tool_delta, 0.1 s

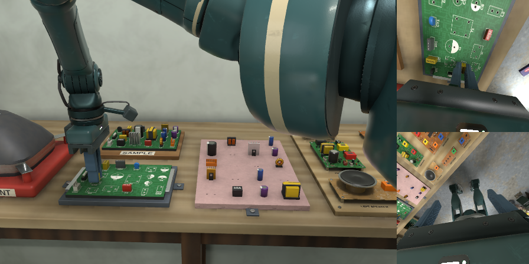R 474 0 446, 0 100 0, 83 0 -55, 110. L -221 344 637, 0 100 0, -5 0 -100, 9. Base. Camera 372, 0 36 93, 100 0 0

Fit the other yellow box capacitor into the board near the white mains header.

R500500500 L500500503500500500498 B500500500
